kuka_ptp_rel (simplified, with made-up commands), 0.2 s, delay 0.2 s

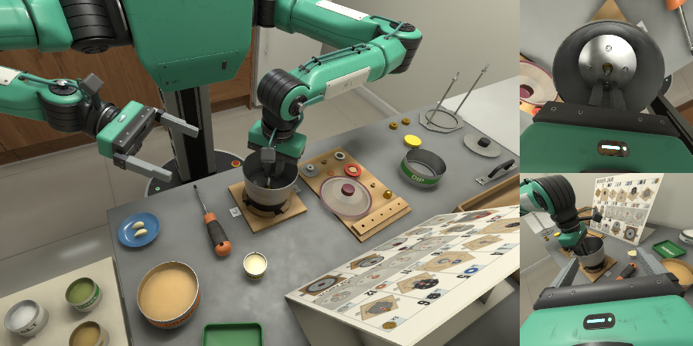R joints 127 72 -136 138 2 -13 -89, 510 -167 183, 63 73 -26, 76 -65 0, 110. L joints 90 23 -88 102 90 -92 -153, 536 26 62, 0 1 -100, -79 -61 0, 15. Torso joints 540. Base. Camera 906 -230 550, -58 35 -74, 46 89 6

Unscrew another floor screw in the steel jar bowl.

R: PTP_REL {A1 0.06, A2 -0.01, A3 -0.03, A4 -0.01, A5 0.03, A6 0.02, A7 0.00}
L: GRIP(0.0)
